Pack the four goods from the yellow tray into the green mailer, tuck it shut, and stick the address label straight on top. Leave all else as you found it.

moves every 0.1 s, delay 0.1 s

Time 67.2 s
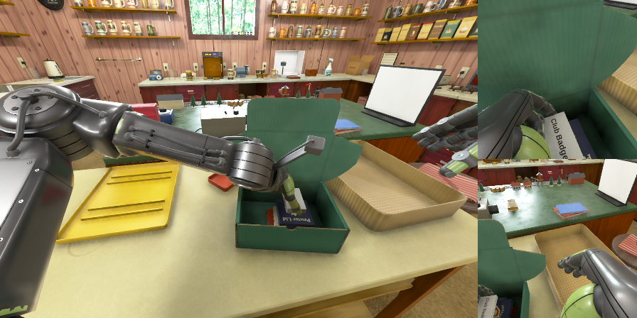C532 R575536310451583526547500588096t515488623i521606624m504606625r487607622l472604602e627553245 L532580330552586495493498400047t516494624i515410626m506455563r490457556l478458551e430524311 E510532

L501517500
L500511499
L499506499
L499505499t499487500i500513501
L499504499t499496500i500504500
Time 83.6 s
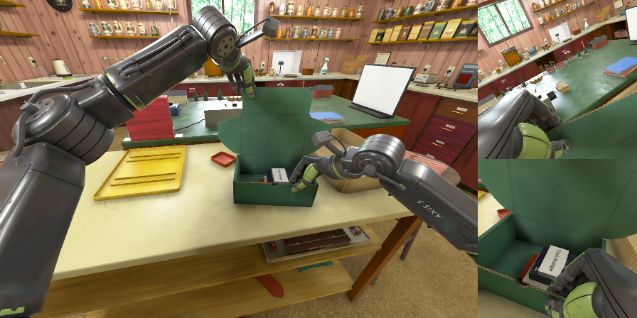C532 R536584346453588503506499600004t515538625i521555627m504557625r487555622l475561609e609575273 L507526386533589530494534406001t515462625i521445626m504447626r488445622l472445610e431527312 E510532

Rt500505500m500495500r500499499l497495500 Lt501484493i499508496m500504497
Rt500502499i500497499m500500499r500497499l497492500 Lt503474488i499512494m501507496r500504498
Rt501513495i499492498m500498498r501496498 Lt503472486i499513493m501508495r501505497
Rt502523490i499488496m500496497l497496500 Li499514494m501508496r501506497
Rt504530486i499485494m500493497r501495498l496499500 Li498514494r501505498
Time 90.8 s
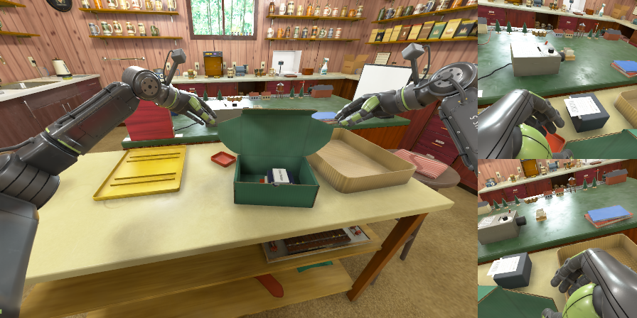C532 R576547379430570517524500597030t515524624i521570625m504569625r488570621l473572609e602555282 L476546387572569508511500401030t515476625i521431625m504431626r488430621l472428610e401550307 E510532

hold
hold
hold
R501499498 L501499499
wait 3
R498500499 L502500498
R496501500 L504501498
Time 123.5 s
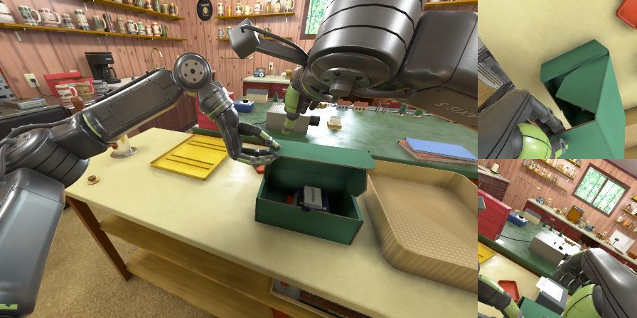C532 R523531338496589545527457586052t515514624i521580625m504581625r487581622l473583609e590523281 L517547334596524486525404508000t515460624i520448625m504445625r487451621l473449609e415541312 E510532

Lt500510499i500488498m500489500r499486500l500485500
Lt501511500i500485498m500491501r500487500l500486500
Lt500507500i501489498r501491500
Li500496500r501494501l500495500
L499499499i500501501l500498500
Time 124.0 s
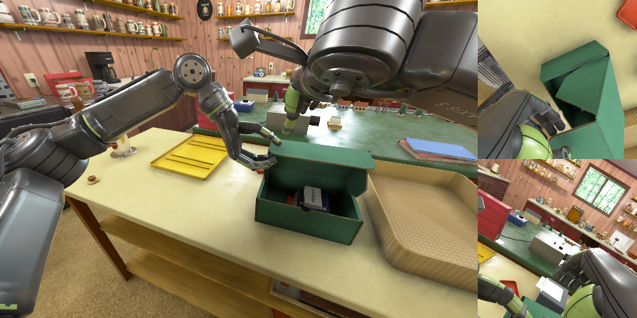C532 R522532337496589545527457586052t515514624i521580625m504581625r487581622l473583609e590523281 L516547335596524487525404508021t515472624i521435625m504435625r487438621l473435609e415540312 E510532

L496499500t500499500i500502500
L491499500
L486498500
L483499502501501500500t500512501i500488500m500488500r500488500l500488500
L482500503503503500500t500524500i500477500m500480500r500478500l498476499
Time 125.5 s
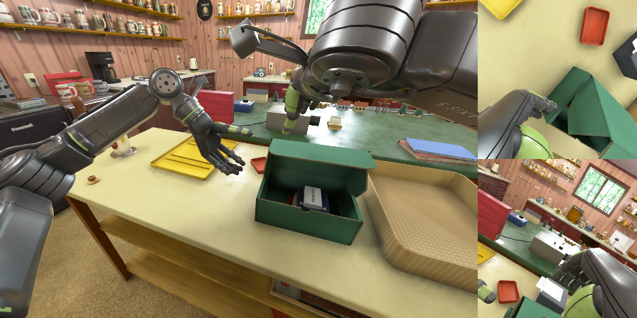C532 R523531337496589545527457586052t515514624i521580625m504581625r487581622l473583609e590523281 L500552344589526462512407465096t515512623i521397625m503394625r487394622l472396602e406550310 E510532

L493506510513513497500
L494506510513513497500
L496507509514513498500
L499508509514513498500
L503509509513513497500
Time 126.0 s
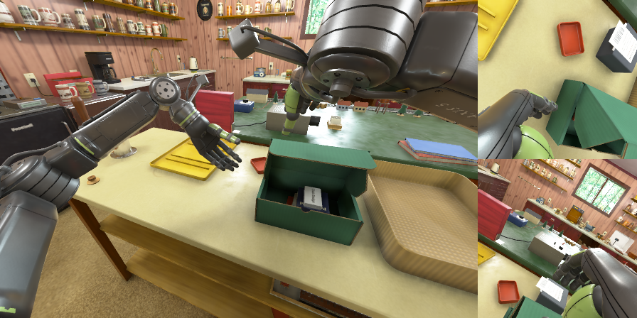C532 R522532337496589545527457586052t515514624i521580625m504581625r487581622l473583609e590523281 L496557350579532448496418443096t515512623i521397625m503394625r487394622l472396602e407553310 E510532

L505509510513513497500
L506509509514513497500
L506509509514513497500
L506509509513512498500
L507509509513513498500
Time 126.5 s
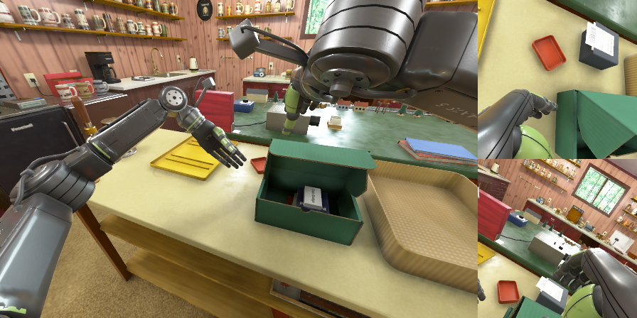C532 R522532337496589545527457586052t515514624i521580625m504581625r487581622l473583609e590523281 L497562354569541440477434429096t515512623i521397625m503394625r487394622l472396602e411557313 E510532

L507509508514513497500
L507510508514513497500
L506509508513513497500
L506508509513513497500
L506509509513513498500
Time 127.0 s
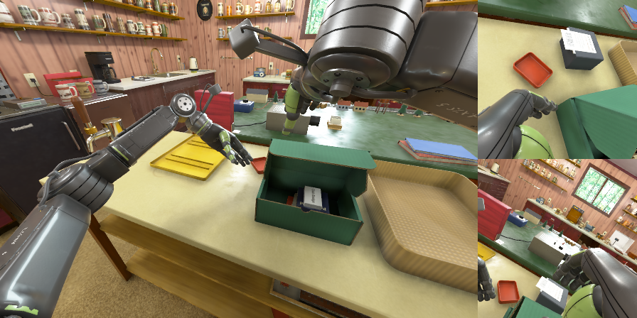C532 R522532337496589545527457586052t515514624i521580625m504581625r487581622l473583609e590523281 L500568360555554436454456423096t515512623i521397625m503394625r487394622l472396602e418560316 E510532

L506509508513513498500
L506509508514513497500
L506509508514513497500
L506509507513512498500
L505507506511510498500
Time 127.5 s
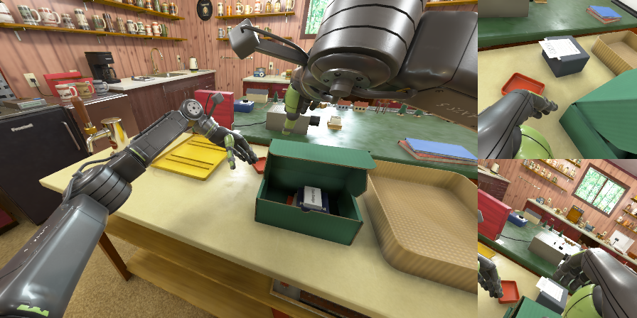C532 R522532337496589545527457586052t515514624i521580625m504581625r487581622l473583609e590523281 L503574366543567439434478429096t515512623i521397625m503394625r487394622l472396602e426562318 E510532

L504505504509508498500
L503503503506506499500
L502502501503503500500
L500500500501501500500
hold
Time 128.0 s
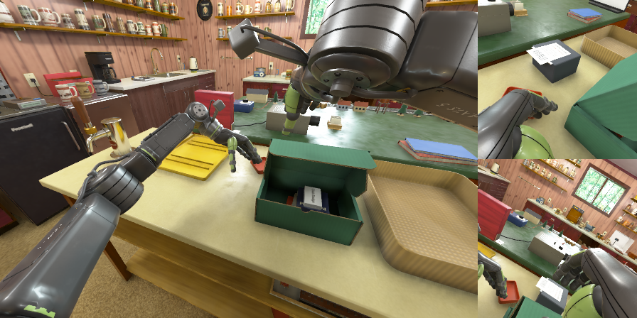C532 R522532337496589545527457586052t515514624i521580625m504581625r487581622l473583609e590523281 L504577369537574444424489436096t515512623i521397625m503394625r487394622l472396602e431563319 E510532

hold
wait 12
R500500499 L503500497
R500502500 L508501495
R500505500 L515503492e502501500
R500507501 L522505489
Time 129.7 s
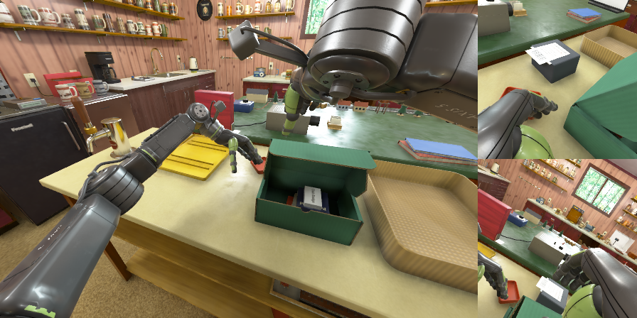C532 R522532337496589545527457586052t515514624i521580625m504581625r487581622l473583609e590523281 L506578368537574444424489436096t515512623i521397625m503394625r487394622l472396602e431564319 E510532

R500509502500501500500 L525506486
R500511503 L525506485500501499500
R500511502 L519504487
R500511502 L513503489
R499511501500501500500 L506501492
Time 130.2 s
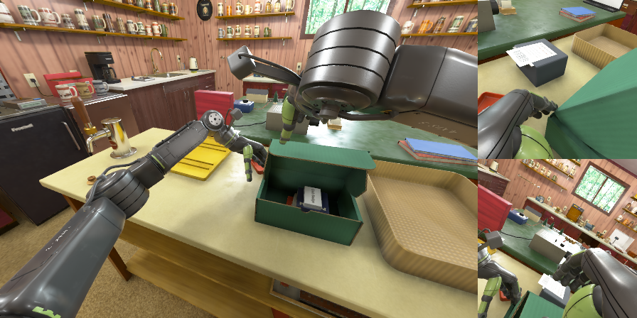C532 R522538339496589545528458586052t515514624i521580625m504581625r487581622l473583609e590525282 L517581362537574443423490437096t515512623i521397625m503394625r487394622l472396602e433567319 E510532

R499513500 L501499495
R498515498 Li501497499
R498516496 L500499497
R499518494 Li501498499
R499520494 Li501498499
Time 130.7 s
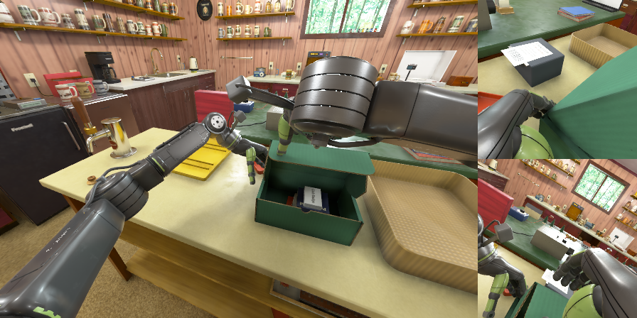C532 R522545339497589545528458586052t515514624i521580625m504581625r487581622l473583609e591529283 L519582360537573443423490436096t515512623i520395624m503394625r487394622l472396602e433567319 E510532

R500520497
R501520500
R502520504t500500501
R502519507 Li502498499
R503516508
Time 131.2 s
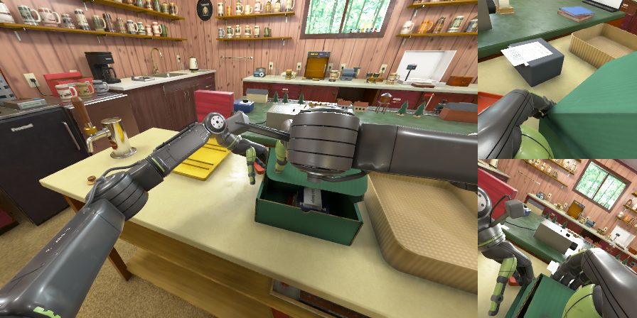C532 R522556338496589545528458586053t515512624i521580625m504581625r487581622l473583609e592534285 L519582360537573443424490436096t515512623i520395624m503394625r487394622l472396602e433567319 E510532

R503513508
R502510506t500502500
R502506504
Rt500503499
Rt500503499
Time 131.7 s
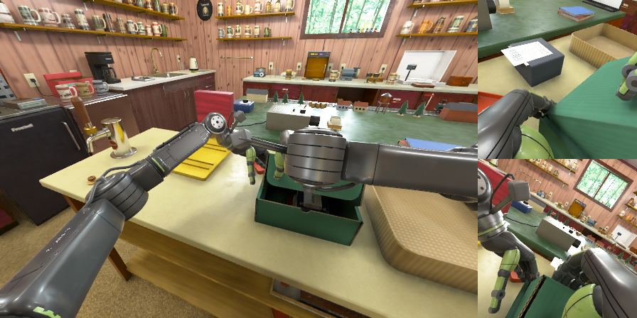C532 R523563342496589545528458586054t515511625i521580625m504581625r487581622l473583609e593538286 L519582360537573443424490436096t515512623i521395624m503394625r487394622l472396602e433567319 E510532

Rt500504499
hold
Rt499504500
hold
Li501498499
Rt499504500
hold
Rt499505500
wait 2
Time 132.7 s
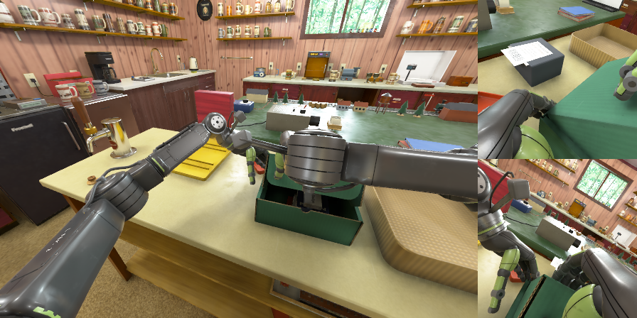C532 R523563342496589545528458586053t515513624i521580625m504581625r487581622l473583609e593538286 L519582360537573443424490436096t515512623i521394624m503394625r487394622l472396602e433567319 E510532

R500501499
R500503498 Li501497498
R500507497
R499511495 Li501496498
R498513493499501500500 Li501496498
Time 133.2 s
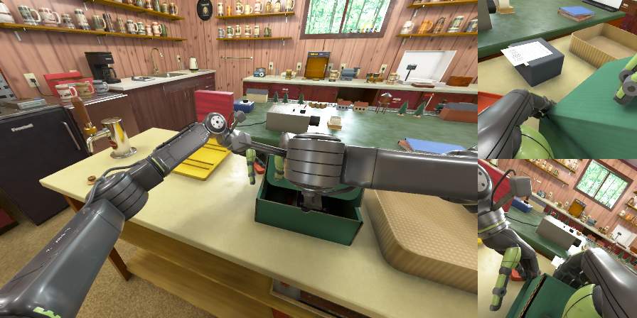C532 R522565341496589545528458586051t515515624i521580625m504581625r487581622l473583609e593539286 L519582360537573443424490436096t515512623i521394624m503394625r487394622l472396602e433567319 E510532

R498514492t499502501 Li501496498
R498513492497500501500 Li501496498
R498512493495500501500t500501500 Li501496498
R499509495495500501500 Li501496498
R499506497496500502500t501505499i500498500l500495500 Li501496498
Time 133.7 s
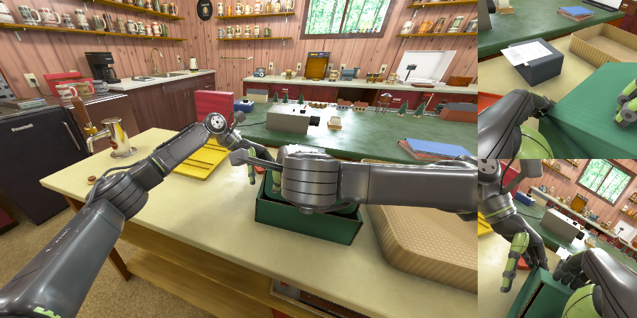C532 R521572338496591541529462588055t514512625i521581625m504582625r487581622l473583609e593541287 L519582360537573443423490436096t515512623i521393624m503394625r487394622l472396602e433568319 E510532

R500504498t501510499i500496500 Li501496498
Rm500497500 Li501496498
Rt501509499 Li501496498
Li501496498
Rr500499500
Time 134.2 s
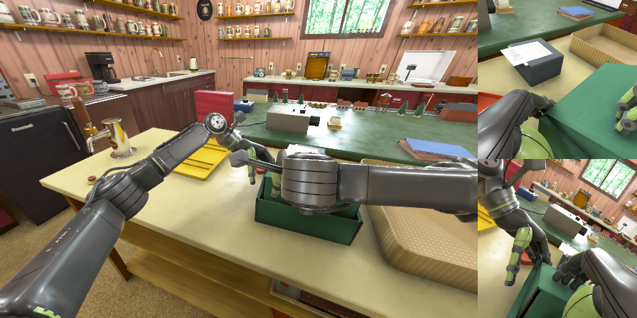C532 R521573337494592539530465589054t514512624i521579626m504583625r487582622l473578609e593542287 L519582360537573443423490437096t515512623i521393624m503394625r487394622l472396602e433568319 E510532

Li501496498
R500501500498500501500
R500502499496500501500t501506500
R500503499494500502500i500499500m500498500
R500504498490499503500t501504500
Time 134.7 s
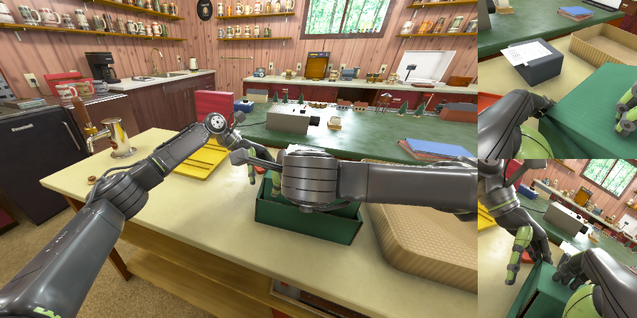C532 R521573337494593536530467590054t515512624i521578626m504583625r487581622l473578609e593542287 L519582360537573443423490437096t515512623i521393623m503394625r487394622l472396602e433568319 E510532

R499505497487499505500i500501500e501509501
R499507497485500506500e501508501 Li500496498
R499509497485500506500t500506500i500500499e500507501
R499509496486500505500i500499500l500499500 Li500499500
R498510496489500504500m500497500 Li500501500
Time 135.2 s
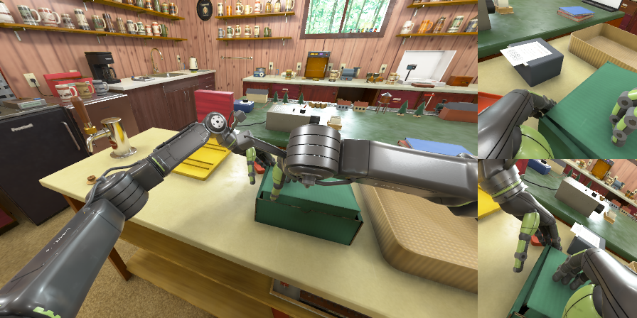C532 R521576335486598515531490594053t515513625i521578625m504583625r487582622l473578609e593544287 L519582360537573443423490437096t515512623i521393624m503394625r487394622l472396602e433567319 E510532

R498510496493500502500t500505499i500499500r500499500
R499508497496500501500m500495500l500505500 Li500501501
R499504497t500496500i500502500m500497501
R499502498i500503500
hold
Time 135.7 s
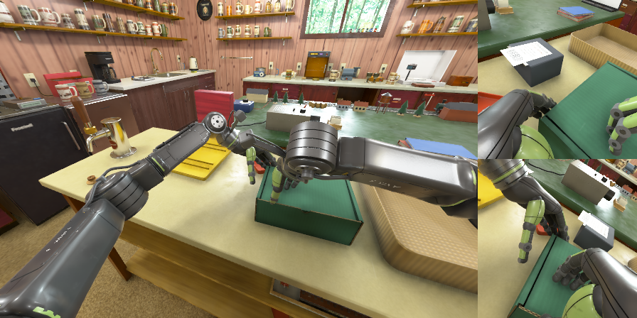C532 R520580334484599506532499595048t515517624i521578625m504581625r487581622l473581609e593546288 L519582359537573443423490437096t515512623i521394624m503394625r487394622l472396602e433567319 E510532

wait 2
Rm499498500
Rm499497500
R499499498 L500499500
R500496497 L500498502
R500489498 L498494504
R500482499m501501500 L495490506
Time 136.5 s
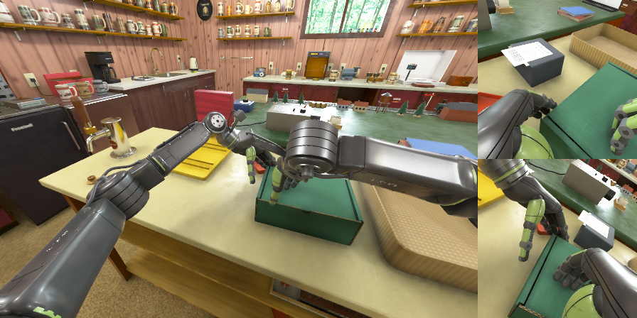C532 R520579334484599506532499595051t515513624i521580625m503579625r487581622l473582609e593546288 L519582360537573443423490437096t515512623i521394624m503394625r487394622l472396602e433567319 E510532

R499479498 L490484507
R499479498500499500500 L485479507
R499483499m500501500 L483476506
R500488499 L484477505
L487482504
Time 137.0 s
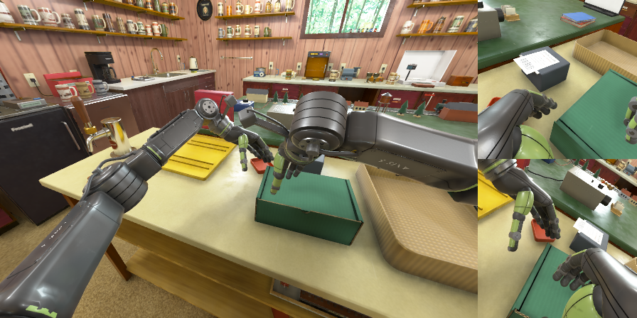C532 R520570334484599506531500595052t515513624i521580625m504580625r487581622l473582609e592541287 L512572364537573443423490437096t515512623i521394624m503394625r487394622l472396602e434562319 E510532

L491489502
R500499499 L496494500
Re500499500 Le499495500
hold
hold
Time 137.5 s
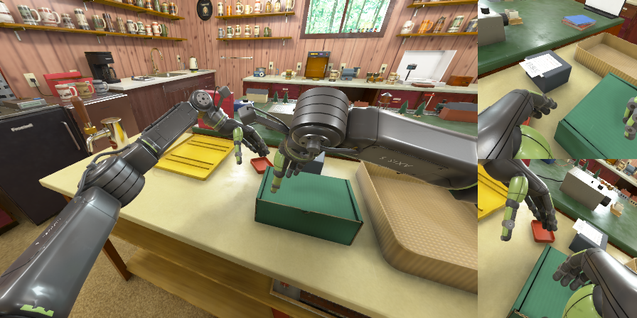C532 R520569334484599505531500595052t515513624i521580625m504580625r487581622l473582609e592540287 L509568365537573443423490437096t515512623i521394624m503394625r487394622l472396602e433558319 E510532

hold
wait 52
Li499500500m500505500
Li497500500m500529496r500518501l500505503
Li495500500m501553477r501549489l503531506
Li495501500m502552460r502562460l507560489
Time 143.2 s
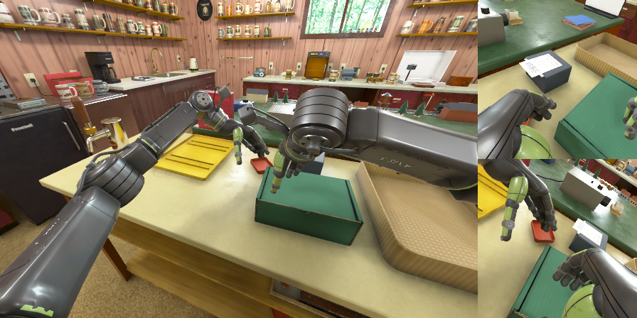C532 R520569334484599506531500595052t515513624i521580625m504580625r487581622l473582609e592540287 L509568365537573443423490437093t515512623i519393624m503414623r487406623l472400604e433558319 E510532

Lm503530456r502542449l507557460
Lr501516463l503530453
Lm500501489l501505473
Lm500500497r501500497l500499492
Lr501500498l501500498
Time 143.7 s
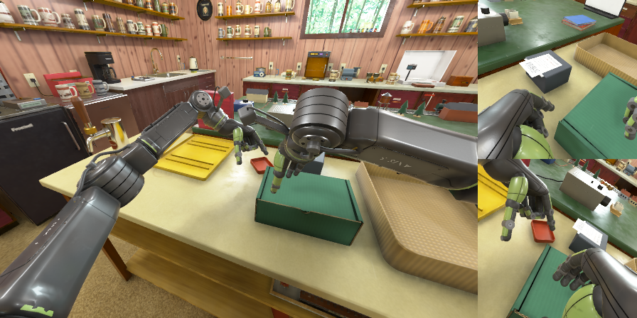C532 R520569334484599506531500595052t515513624i521580625m504580625r487581622l473582609e592540287 L509568365537573443423490437072t515512623i515394624m506456575r490461571l479462563e433558319 E510532

Rt513506501i501509500m500504501 Lr500500498
Rt540527494i502523497m500516502r499510501l499503499 Lr500500498l501500498
Rt552549479i504545486m500548495r498528498l495514496 Lr500500498
Rt538565462i505550475m500555486r497547488l491525490 Lr500500498l500499499
Rt501566455i504535477m500550476r496549477l490530483 Lr500500498
Rt484545467i502515487l493524482
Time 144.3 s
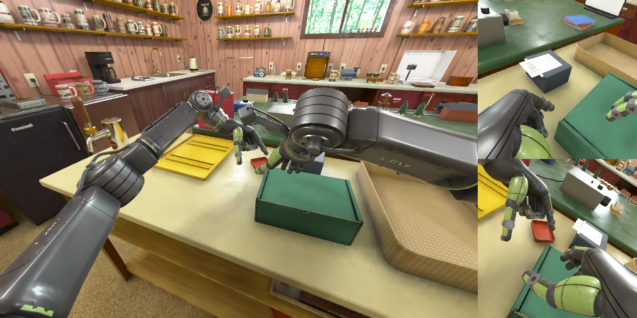C532 R520569334484599506531500595051t571560605i525626613m504626622r485611620l468597605e592540287 L509568365537573443423490437072t515512623i515394624m506456575r490461568l479462560e433558319 E510532

Rt489519485i500506494l496515486 Lr500499499l500500499
Rt497501500i497495506m500497503r500503497l498506493
Rt500486510i491466524m499466519r501481514l500496503
Rt490472514i490433529m500415511r503435518l505462518
Rt477460508i494421517m502403469r506405487l513427502
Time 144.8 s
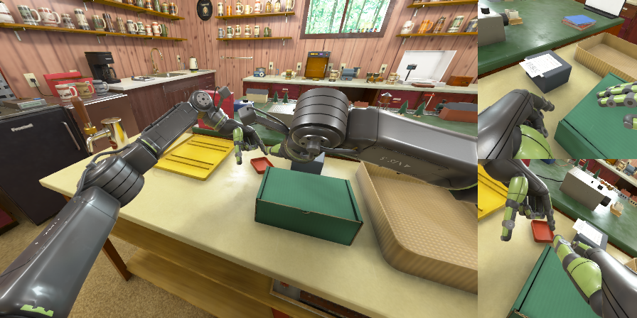C532 R520569334484599506531500595023t559598580i523631609m504641613r483638604l461620587e592540287 L509568365537573443423490437072t515512623i515394624m506456575r490460566l479461559e433558319 E510532

Rt467459496i500441502m503435450r506424452l515428471
Rt476471492i502470496l507458460
Rt486483494i501489497l505489473
Rm500499497r501499493l503500492
Rt498498499i500498499r500501496l501501496 Lt500492501i500504501
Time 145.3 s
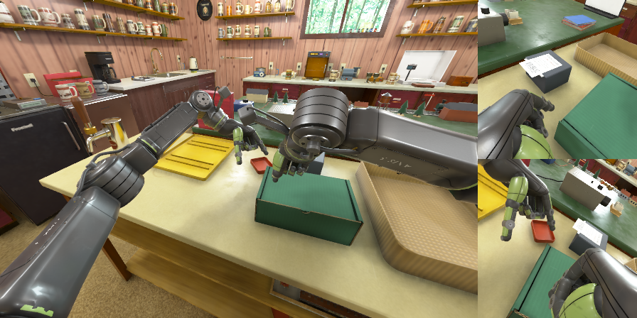C532 R520569334484599506531500595000t525547581i517550625m506544575r490539570l477538565e592540287 L509568365537573443423490437072t515512623i515394624m506456575r490460566l479461559e433558319 E510532

R499500499500499501500t498498499l501501497 L498499499499499500500t500483502i500511502
R497501499500497502500i500499500 L496499500498497500500t500485501i500513501
R493503499500495503500t499499500i500500501 L493499500496495500500t500488500i500513500
R489505499500492504500i500499500 L490500500493492500500t500490500i500511500
R485507500500489505500 L486500501490490500500t500487500i500512500
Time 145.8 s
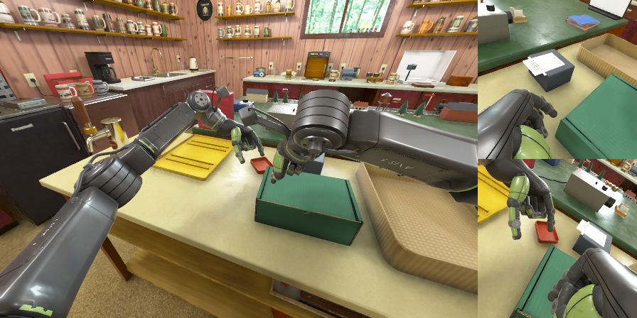C532 R519570334482598505528500596000t521544580i517548625m506543575r490540566l478539560e592542287 L508568366539572443425488435050t515496625i515408626m506456575r490460566l479461559e431558319 E510532

R483508500500487506500 L482500502488488500500t500487500i500512500
R481509500501486507500i500501500 L481500502488487500500t500490500i500512500
R480510499501486508500 L480500502487486500500t500492500i500512500
R480510499500485508500 L480500501487486500500t500500499i500503500
R481510500500485508500i500502501 L480501501487486500500t501490498i501511498m500500498r500500498l500499499
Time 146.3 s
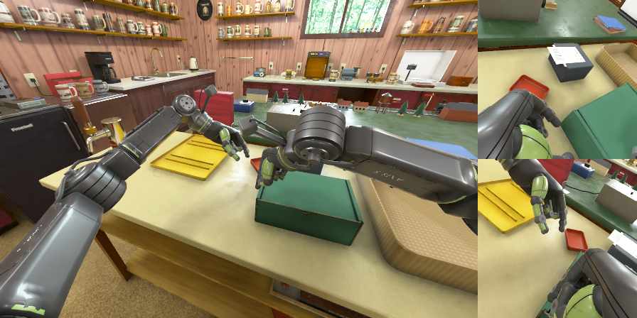C532 R508575334470595499504502600000t521544580i518546624m506543575r490540566l478539560e594549288 L499568367553559439442472423021t515478625i515428626m506456574r490460566l479461559e422561317 E510532

R481510500500485507500i500502501 L481500502487486500500t500497500i500503500m500501500r500500499l500499500
R481510500500486507500 L481500502487486500500m500500501l500500501
R484508500501488506500 L481500501487486500500t500497499i500504499m500500501l500500501
R487506499501490505500 L480500501487486500500t499500500i499500500r500500501
R491504499500493504500 L480500501487486500500e482498491
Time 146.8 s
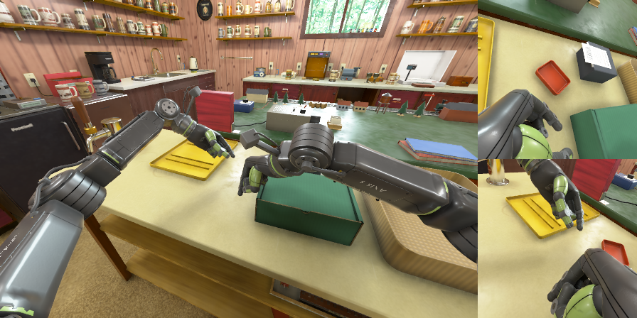C532 R499580334460591490479502598000t521544580i518547624m506543575r490540566l478539560e593559289 L490569369567545441461454420014t516474624i516433625m506457574r490460565l479461560e412563313 E510532

R495503500500496503500 L481500500487486500500i499497501
R498501499 L481500500487486500500
L481500501487486500500
L481500501487486500500
R501499499 L481500500487486500500
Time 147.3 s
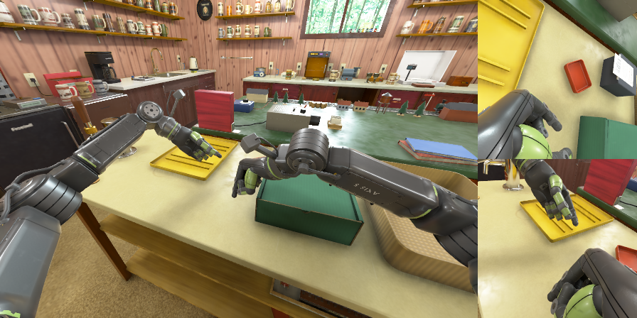C532 R495582334457589487470500596000t521544580i518548624m506543575r490540566l478539560e592562290 L479568370583531453483433428014t515474624i515433626m506457574r490460566l479461560e403562309 E510532

L481500500487486500500
L481499500486486500500
L482499500487486500500
L482499500487486500500
L481499500487486500500
